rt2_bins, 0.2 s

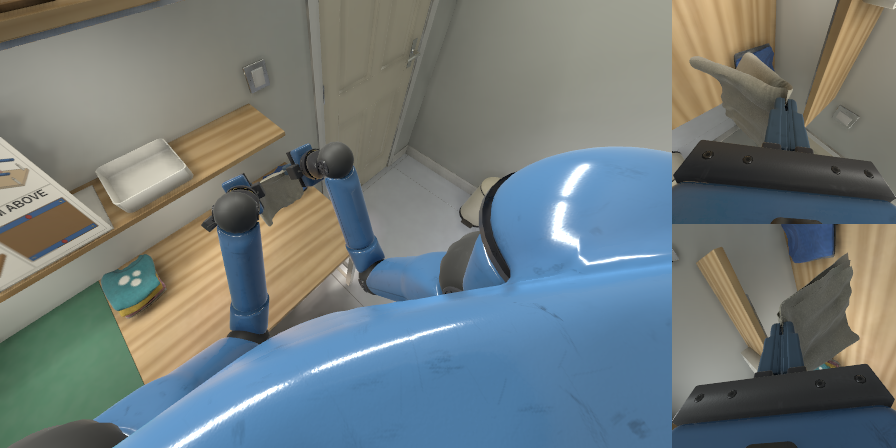R 560 -90 373, 69 35 -63, -64 -12 -76, 3. L 535 34 375, 78 -6 -62, 63 13 77, 2. Base. Camera 91 -27 856, 45 -20 -87, -41 -91 0

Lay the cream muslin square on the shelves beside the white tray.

0 133 129 134 128 121 135 255 129 128 134 129 123 135 255 128 128 128
